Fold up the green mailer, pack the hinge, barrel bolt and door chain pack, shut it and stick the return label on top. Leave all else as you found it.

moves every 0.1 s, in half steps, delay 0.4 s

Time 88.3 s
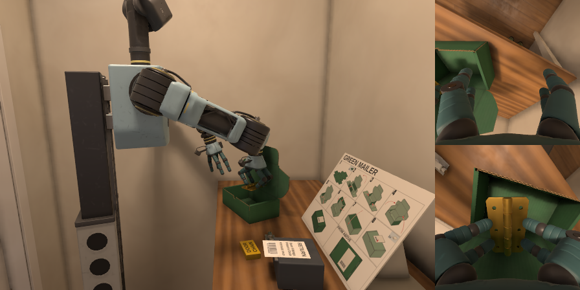C511 R534592506500600499442501582040t519472612i519529613m481529614r481472613e518527432 L502586547530595495463517591112t519566631i519435631m481433631r481567631e423511588

R502596499
R502576496502500499500
R499556496
R501542494
R501526494
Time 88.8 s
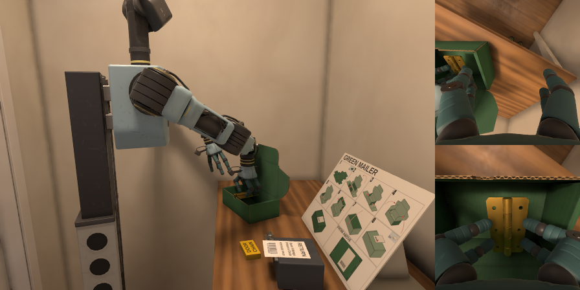C511 R530610514500600499456501590040t519472613i519529613m481528614r481472613e507532445 L502586547530595495463517591112t519566631i519435631m481433631r481567631e423511588

R499510496
R499502496
hold
hold
hold
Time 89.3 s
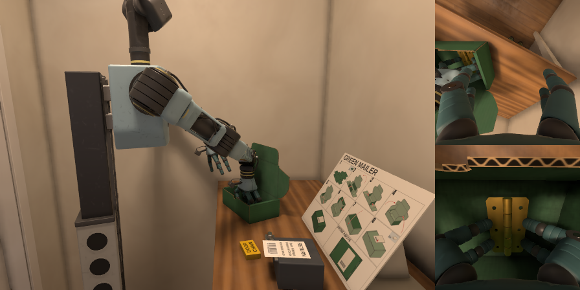C511 R530619514500600500456500590040t519472613i519528613m481528614r481472613e501533449 L502586547530595495463517591112t519566631i519435631m481433631r481567631e423511588

R499498496t500505498i500491497m500491497r500509497 Lt500488500i500511500m500512500r500488500
R499492496t500501500i500501500m500501500r500501500
R499488496t500496503i500504503m500504503r500496503 Lt500488500i500511499r500489500
R498476497t500493506i500507506m500507506r500492506 Lt500489500i500510499m500509499r500490500
R497442495t500492505i500507505m500507505 Lt500488500i500510499m500510499r500489500
R494406494t500495503 Lt500488500i500512500m500510500r500489500
R494382492e559466451 Lt500489500i500512500m500511500r500489500
